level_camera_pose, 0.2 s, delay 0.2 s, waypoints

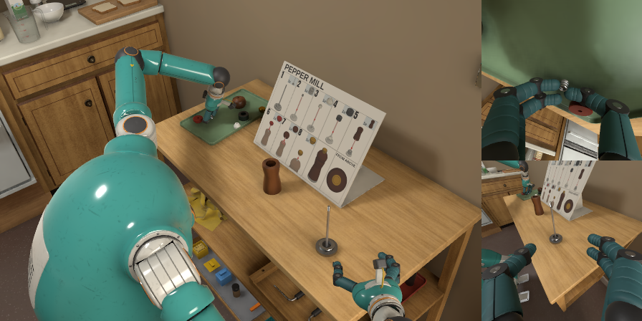R 189 802 597, -6 37 93, 100 0 6, 80, tips 0 -49 146, 12 48 147, -12 48 147. L -203 953 1431, -29 89 34, -36 23 -90, 3, tips 0 12 129, 12 -10 130, -12 -7 130. Base. Camera 960, -5 64 77, 100 8 0
R547701399494537593600500506080t500500500i500500500m500500500 L449738608471589534464523410003t500500500i500500500m500500500 B500500500

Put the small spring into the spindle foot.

R547701400494537593600501505080 L449737606471589534463523410000t500498499i500503499m500500501
